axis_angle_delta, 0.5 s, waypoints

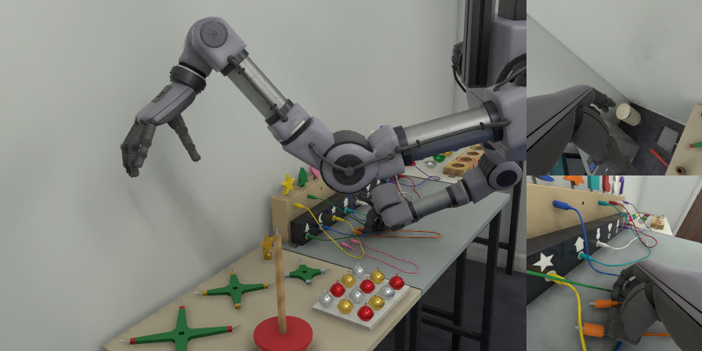R 278 -505 -1, 41 -19 -89, -46 -89 -2, 7, tips 16 31 108, 22 62 110, 5 44 74, -11 40 66, -27 38 59. L 694 237 497, -6 9 -99, -86 -51 1, 96, tips 15 12 123, 26 -105 124, 5 -106 125, -16 -106 122, -40 -102 103. Base. Camera 413 1183 806, 10 -94 -34, -99 -9 -6

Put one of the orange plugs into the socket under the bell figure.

right position: 0.0 -0.2 -0.4; rotation: -0.55 0.72 -0.42 0.2; gripper: 0.0; thumb: -0.1 0.5 0.0; index: -0.1 -0.8 0.0; middle: 0.0 0.0 0.0; ring: 0.0 0.0 0.0; little: 0.0 0.0 0.0
left position: 0.0 0.0 0.0; rotation: 0.03 0.06 -1.00 0.5
base: 0.0 0.0 0.0
